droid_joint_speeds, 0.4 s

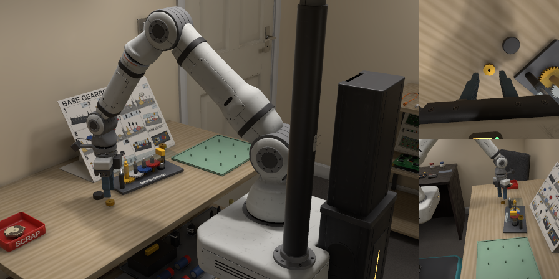R joints -10 42 103 0 35 -26, 589 94 814, -1 0 -100, 60 -80 0, 38. Torso joints 480. Base. Camera -466 941 1511, 57 -73 -37, -79 -61 0

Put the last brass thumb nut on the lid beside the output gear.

[0.00, 0.05, -0.01, -0.01, -0.04, 0.01, 0.65, 0.000, 0.000, 0.000, 0.000]
